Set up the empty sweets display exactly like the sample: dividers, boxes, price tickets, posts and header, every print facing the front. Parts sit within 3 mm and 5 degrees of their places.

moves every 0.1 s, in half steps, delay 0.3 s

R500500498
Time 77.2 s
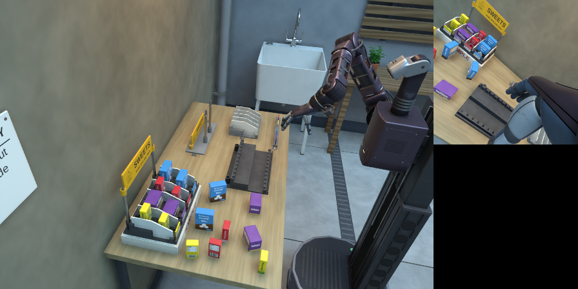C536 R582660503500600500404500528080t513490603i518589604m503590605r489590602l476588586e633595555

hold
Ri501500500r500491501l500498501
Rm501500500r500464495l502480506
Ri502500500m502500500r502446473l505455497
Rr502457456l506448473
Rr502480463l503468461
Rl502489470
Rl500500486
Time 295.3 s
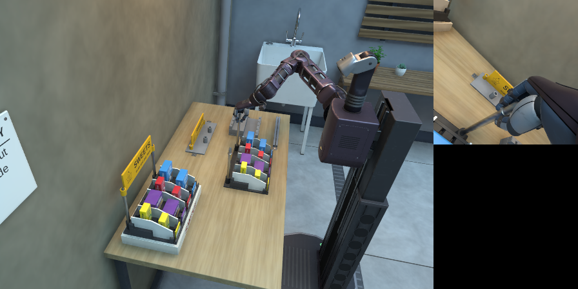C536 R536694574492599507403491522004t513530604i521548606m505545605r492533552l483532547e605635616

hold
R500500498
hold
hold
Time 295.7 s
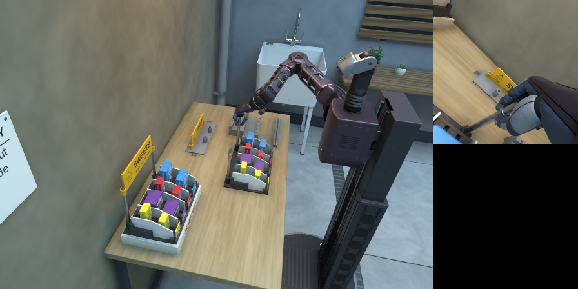C536 R536698574492599507403491522004t513530604i521548606m505545605r492533552l483532547e603636616

hold
Rt501506498i499497499m500498499
Rt500502500i500499500m500499500
Rt500499500i500501500m500501500
Rt500497500i500503500m500503500
Rt500495500i500505500m500506500
Rt500487500i499515499m500516500r500500502l500500501
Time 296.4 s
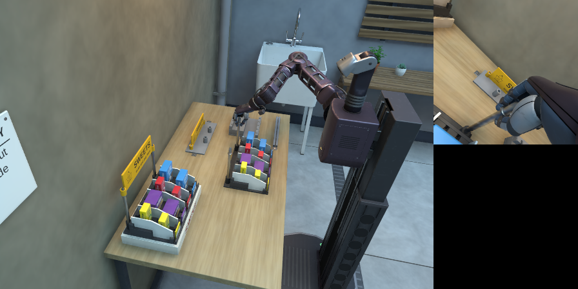C536 R536698574492599507403491522005t513529604i521549607m505545605r492533552l483532547e603637616

Rt500491500i499511499m500513500r500500503
Ri499507499l500500502
Rt500499500i500501499l500500501
Ri500499500r500501501l500500501
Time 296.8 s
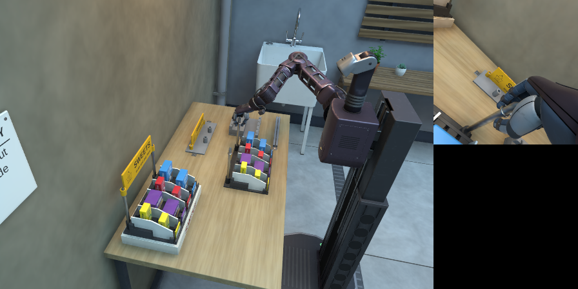C536 R536698574492599507403491522023t512521604i521558606m505556605r492533553l483532548e603637616

R502498498
R502496498
R500492498
R500478498
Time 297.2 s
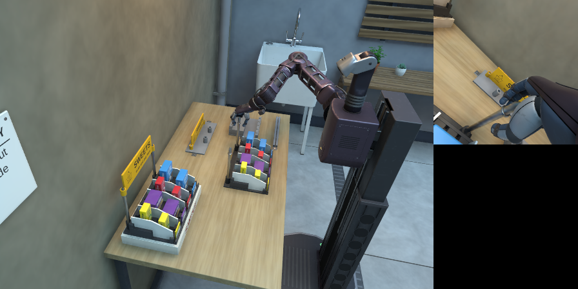C536 R536698574492599507403491522030t512518604i520561605m505561605r492534555l482532549e604637616

R500460498
R500450496
R500444498
R496436500e517468496
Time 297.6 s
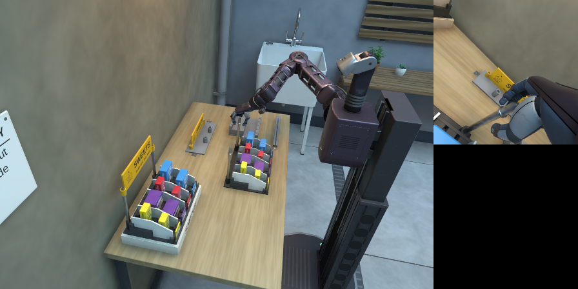C536 R536696574492599507403491522030t512518604i520561605m505561605r492534555l482532549e605635616

R487436507e513468493
R455472523498500500500e495488493
R422516543
R403550557498500500500
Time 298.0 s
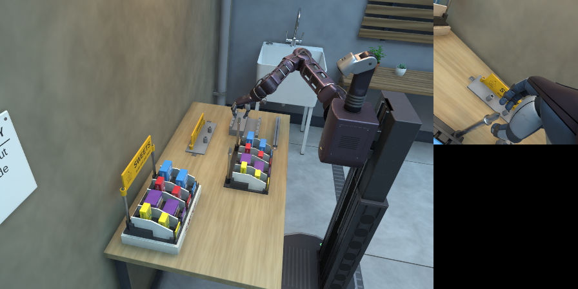C536 R535684574492599507403491522030t512518604i520561605m505561605r492534555l482532549e607629615

R398562558498500500500
R400566558e446538481
R403566557498500502500e439538472
R403568557498500502500
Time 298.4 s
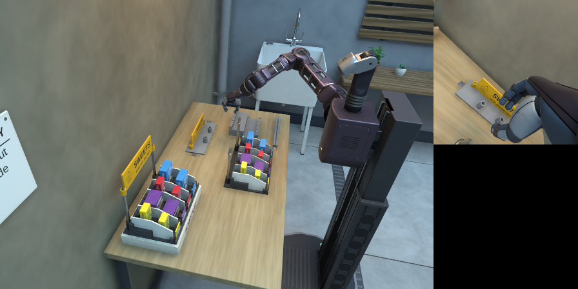C536 R520687583493600505403492522030t512518604i520561605m505561605r492534555l482532549e600634613

R403568557498500502500
R409564552
R420560545500500502500
R448554530
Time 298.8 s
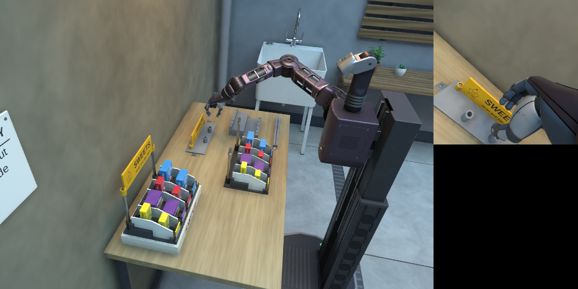C536 R500701595494600502403493522030t512518604i520561605m505561605r492534555l482532549e586643606

R472544517500500502500
R491526507
hold
hold
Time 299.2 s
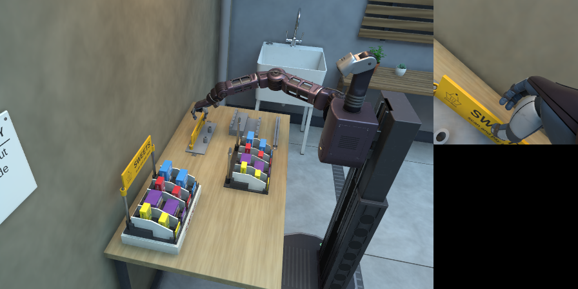C536 R486712604494600501403494522030t512518604i520561605m505561605r492534555l482532549e577655598

hold
R500518498t500505500i500495500m500496500
R500538496
R500546496502502500500i500494500m500496500
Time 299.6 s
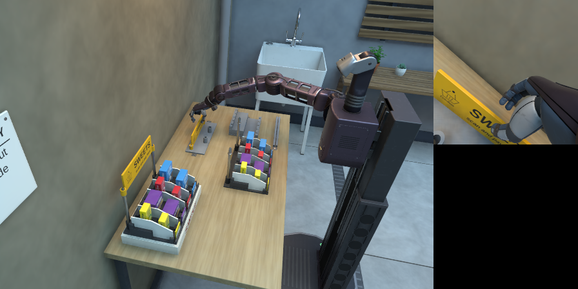C536 R485714604493600501403493522030t512518604i520561605m505561605r492534555l482532549e576656598

R500538496t500504500i500494500m500495500
R502522496t500504500i500494500
R502506498500500502500i500494500m500495500
Rt500504500i500494500m500495500
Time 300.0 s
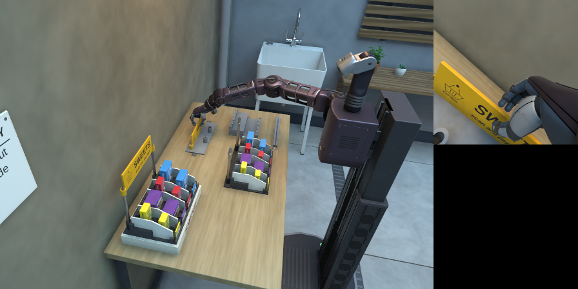C536 R485722604493600502403493523020t513523604i520555606m505557605r492534555l482532549e575661596

Rt500504500i500494500m500495500
Rt500504500i500494500m500495500
Rt500504500i500495499m500495500
Ri499498499m500495500
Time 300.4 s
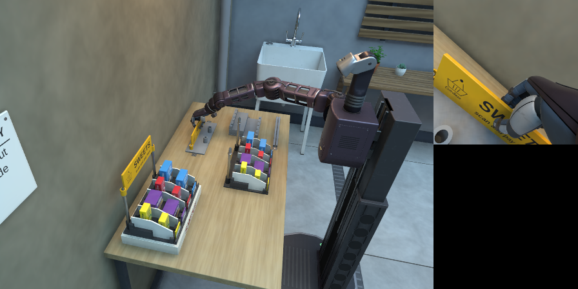C536 R485724604492600502403492523009t513527604i520548606m505550605r492534555l482532549e575662596

Rt500499500m500495500
Rt501509497i498493498m500497498l500501500
Rt502518493i497489496m499494496r500500498l500501499
Rt503526489i497487495m499492494l500500498
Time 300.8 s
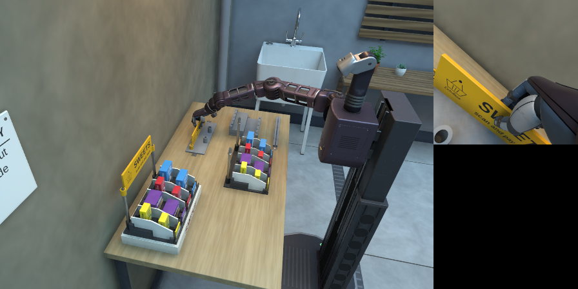C536 R485724604492600502403492523003t513529605i520545606m505545606r492534555l482532549e575662596

Rt503524490r500500497l501500498
R502498496i496487494m500491495l501500498
Rt502523490r500500498l501500498
Ri496486494r500500498l500500498
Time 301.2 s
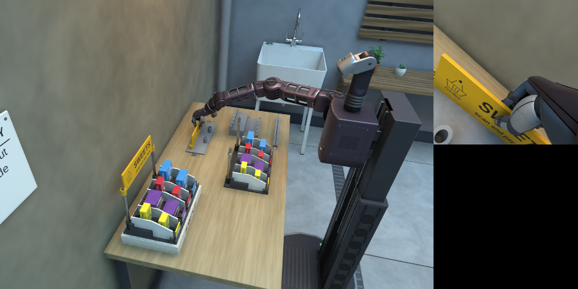C536 R485724604493600502403492523001t513531604i521543606m505544605r492534553l482533548e575662596

Rl501499502
Ri502491497m498492496l501499502
hold
Rl501499502
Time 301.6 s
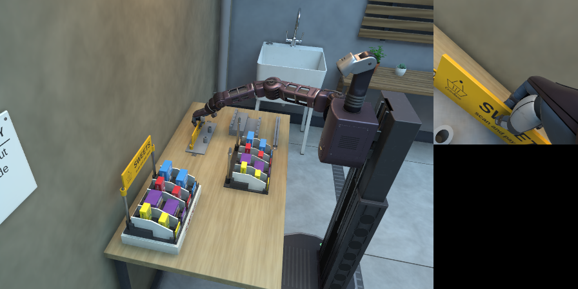C536 R485724604492600502403492523000t512531604i516544606m507544604r492534551l483533546e575662596

Rt502522490m498491495
Rl501499502
hold
hold
hold
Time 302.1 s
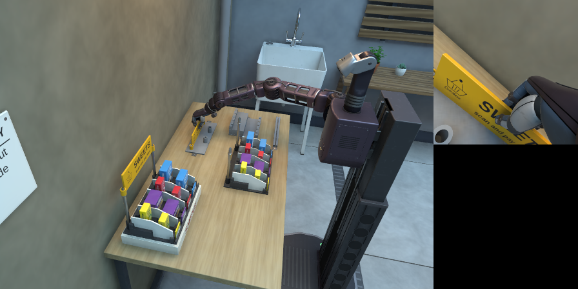C536 R485724604493600502403492523001t513532604i520545606m506545605r492534551l484531550e575662596

hold
R502478498e500482502
R502458496
R512442485
R524438469
R539430446
R553426426
